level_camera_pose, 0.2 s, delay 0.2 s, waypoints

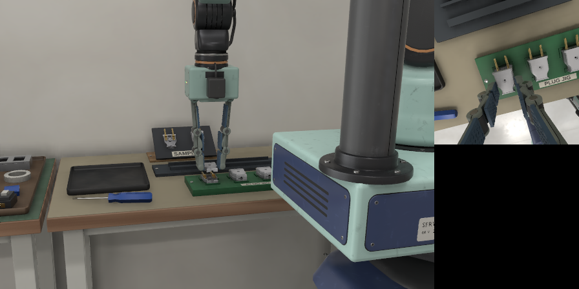R -11 264 923, 0 100 0, 98 0 22, 29. Base. Camera 1179, 0 25 97, 100 -1 0
R497566481500600500598500522029 B500500500

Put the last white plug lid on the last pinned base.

R498568481500600500598500522021
